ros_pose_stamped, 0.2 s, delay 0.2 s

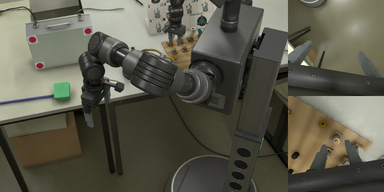R 442 -478 88, 0 0 -100, 99 -10 0, 42. L 359 456 483, 0 0 -100, 0 100 0, 110. Base. Camera -198 1213 1494, 31 -63 -71, -91 -42 -3
right_pose: {position: {x: 0.4418, y: -0.4784, z: 0.0879}, orientation: {x: 0.743, y: 0.670, z: -0.001, w: 0.002}}
right_gripper: {position: 0.0425}
left_pose: {position: {x: 0.3588, y: 0.4556, z: 0.4831}, orientation: {x: 0.000, y: -1.000, z: 0.000, w: 0.000}}
left_gripper: {position: 0.1100}
base: {forward: 0.0000, left: 0.0000, turn_left: 0.000}

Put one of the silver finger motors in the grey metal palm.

right_pose: {position: {x: 0.4420, y: -0.4786, z: 0.0686}, orientation: {x: 0.746, y: 0.666, z: -0.001, w: 0.001}}
left_pose: {position: {x: 0.3589, y: 0.4553, z: 0.4834}, orientation: {x: 0.000, y: -1.000, z: 0.000, w: 0.000}}
base: {forward: 0.0001, left: 0.0000, turn_left: 0.001}
